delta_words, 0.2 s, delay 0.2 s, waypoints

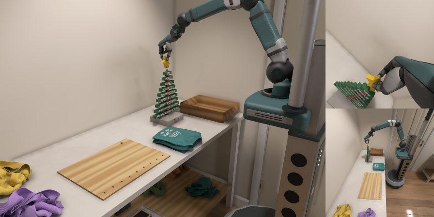R 15 236 1527, 2 100 0, -82 2 57, 2, tips 15 36 124, 16 59 125, 6 45 63. Base. Camera 1371, 0 33 94, 100 0 0

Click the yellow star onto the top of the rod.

R down 8 cw 1 tipleft 1 close 1t501511497i502490496m500499501 B500500499
